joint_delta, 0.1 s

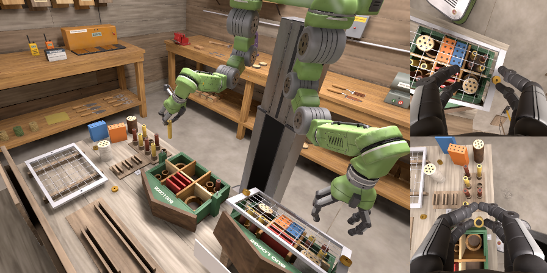R joints -24 -25 78 56 91 144 -59, 466 -163 1044, 13 -49 -86, -97 -26 0, 0, tips 18 -7 146, 18 6 146, -18 16 146, -18 -16 146. L joints 59 -16 74 60 75 -165 -41, 289 541 1061, 0 0 -100, -54 84 0, 70, tips 19 43 147, 18 -43 147, -18 -43 147, -18 43 147. Torso joints 834. Base. Camera 823 663 1581, -46 -67 -57, -85 52 7

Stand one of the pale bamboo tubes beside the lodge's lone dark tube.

R421530513443455565526501t500502499i500497499m500496499r500504499 L500500500500500500500500t500500500i500500500m500500500r500500500
